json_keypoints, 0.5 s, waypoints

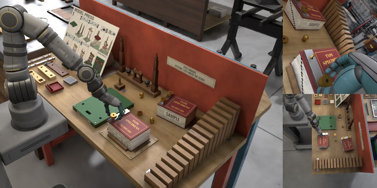R 315 -239 982, 0 0 -100, 44 -90 0, 30, tips 13 18 104, 18 60 105, 3 61 105. Base. Camera -235 -948 1765, 56 57 -60, 72 -69 3
{"arm": {"points": [315.6, -238.8, 1102.0, 304.5, -215.8, 982.0, 326.5, -261.2, 981.9], "thumb": [12.6, 17.8, 104.5], "index": [17.9, 60.5, 105.3], "middle": [3.5, 61.2, 105.0]}, "base": [0.0, 0.0, 0.000]}

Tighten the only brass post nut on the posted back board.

{"arm": {"points": [316.1, -238.6, 1102.2, 306.9, -219.8, 982.2, 324.9, -256.8, 982.1], "thumb": [12.6, 22.2, 104.2], "index": [17.9, 53.1, 105.4], "middle": [3.5, 55.8, 105.0]}}
